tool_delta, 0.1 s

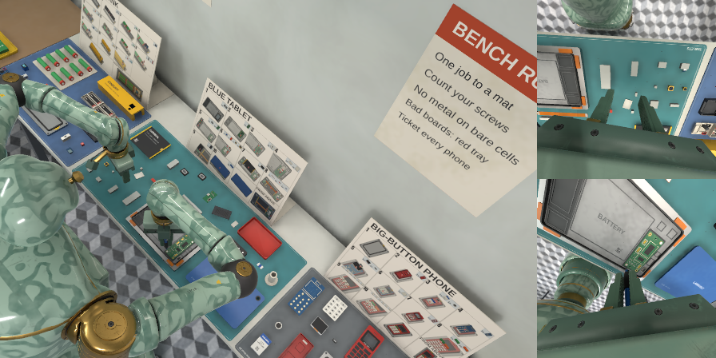R -118 1208 525, 1 99 -16, 100 0 7, 11. L -278 1198 740, 0 100 0, -59 0 81, 43. Base. Camera 1282, 13 84 53, 99 -15 0

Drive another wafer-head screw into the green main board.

R500496499490499444489 L500500500 B500500500
